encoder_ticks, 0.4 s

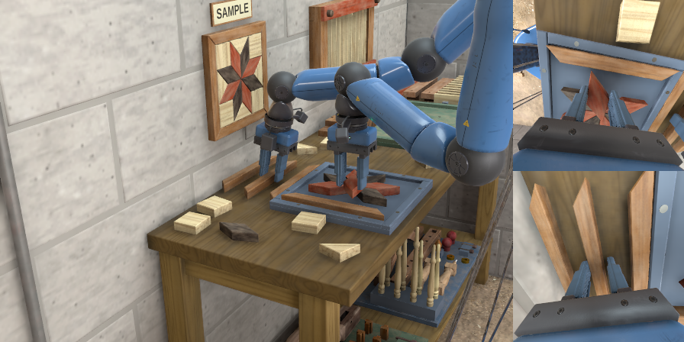R joints -24 38 48 -4 -77 -65, 635 16 24, 18 0 -98, -98 1 -18, 33. L joints -24 0 112 0 -112 -66, 397 75 67, 0 0 -100, 100 -1 0, 39. Torso joints 724. Base. Camera -103 1245 580, 50 -79 -36, -85 -52 -4
1772,2479,2594,1998,1176,1312,33,1777,2052,3319,2048,771,1292,39,724,0,0,2048

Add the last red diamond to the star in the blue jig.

1787,2575,2423,2047,1147,1290,33,1776,2051,3321,2048,770,1293,35,724,0,0,2048
